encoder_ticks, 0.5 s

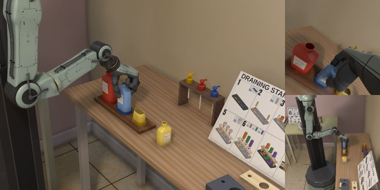R joints -68 -16 122 -3 -68 6, 218 361 108, 0 1 -100, 47 88 1, 34, tips 18 25 148, 30 78 150, 7 79 149, -13 51 67. Torso joints 766. Base. Camera 962 -1042 983, -37 79 -49, 90 43 2
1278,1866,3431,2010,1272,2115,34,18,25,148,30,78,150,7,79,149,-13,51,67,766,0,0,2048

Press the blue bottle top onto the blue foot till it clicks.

1277,1863,3439,2008,1262,2113,19,25,70,132,28,55,142,7,61,141,-13,51,68,765,0,0,2048
